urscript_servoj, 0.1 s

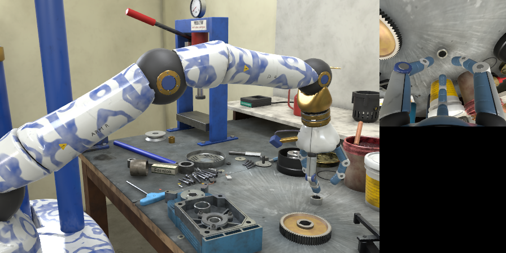R joints -74 54 8 46 -3 67 -32, 184 662 62, -2 23 -97, -36 91 23, 42, tips 0 -29 147, 25 14 146, -25 14 146. Torso joints 453. Camera 691 -1 393, -83 51 -25, 52 85 -1
servoj([-1.2996, 0.9351, 0.1481, 0.8068, -0.0544, 1.1763, -0.5521])
rq_move(180)
set_thumb([0.000, -0.029, 0.147])
set_index([0.025, 0.014, 0.146])
set_middle([-0.025, 0.014, 0.146])
set_torso([0.453])

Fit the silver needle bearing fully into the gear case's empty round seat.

servoj([-1.3005, 0.9533, 0.1500, 0.7792, -0.0550, 1.1997, -0.5600])
rq_move(179)
set_thumb([0.000, -0.030, 0.147])
set_index([0.026, 0.014, 0.147])
set_middle([-0.026, 0.014, 0.147])
